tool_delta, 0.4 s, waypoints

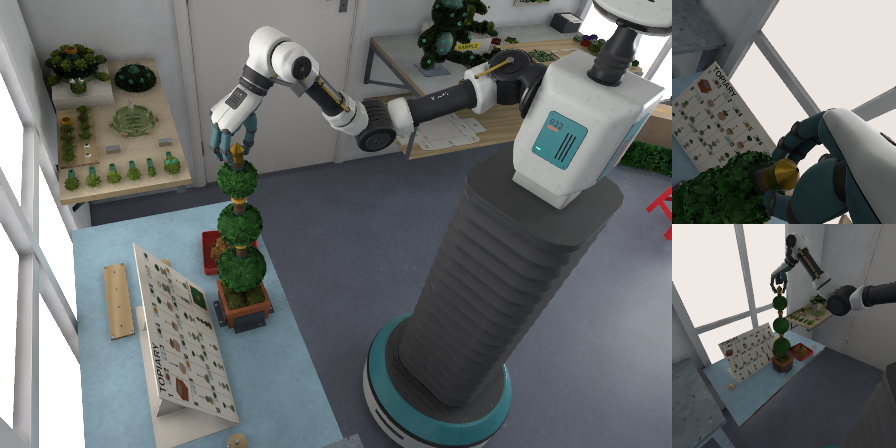R -137 631 804, 0 100 1, -70 1 -71, 28, tips 15 25 124, 24 69 125, 6 68 125, -10 40 63, -21 39 57. Base. Camera 1197, 8 71 70, 99 -11 0

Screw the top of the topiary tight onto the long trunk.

R500501499499501427499t500500500i500500500m500500500r500500502l500500502 B500500500
